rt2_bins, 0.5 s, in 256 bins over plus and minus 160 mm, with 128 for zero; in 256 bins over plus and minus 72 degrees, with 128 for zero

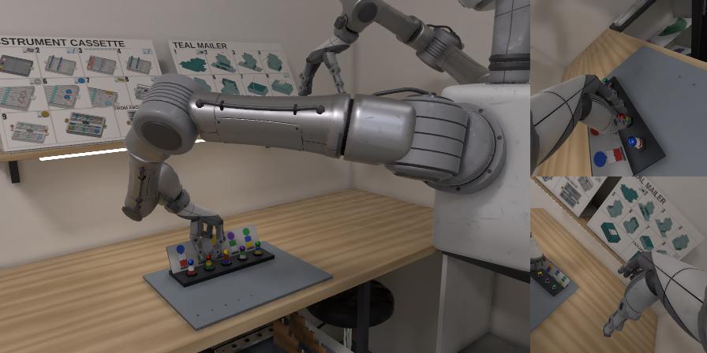R 545 -139 452, 0 0 -100, 100 0 0, 104, tips 9 -10 133, 25 112 135, 7 113 135, -11 113 131. L 650 192 62, 0 0 -100, 27 96 0, 8, tips 16 -38 134, 26 -62 136, 7 -63 135, -11 -47 60. Base. Camera -158 824 497, 67 -70 -23, -73 -69 -2

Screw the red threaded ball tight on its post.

0 128 128 128 128 128 128 0 128 128 128 128 128 128 128 128 128 128 128 128 128 127 128 128 128 193 215 127 133 128 128 122 128 128 123 128 128 128 129 128 128 128
